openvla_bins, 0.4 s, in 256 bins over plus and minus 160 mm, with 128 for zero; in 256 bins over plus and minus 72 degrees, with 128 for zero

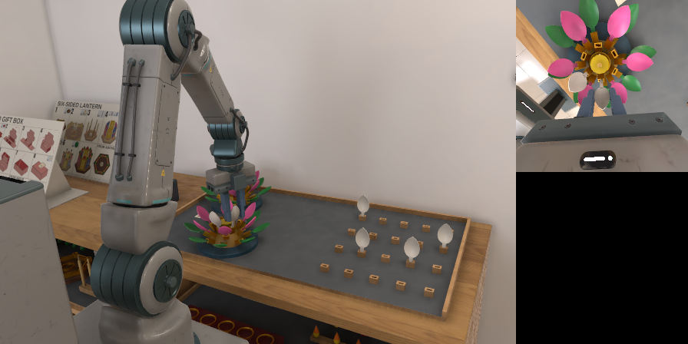R -57 102 1100, 6 94 34, 85 -23 48, 27. Base. Camera 568, -5 -94 -33

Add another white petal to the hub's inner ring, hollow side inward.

127 135 134 128 128 128 54 128 128 128
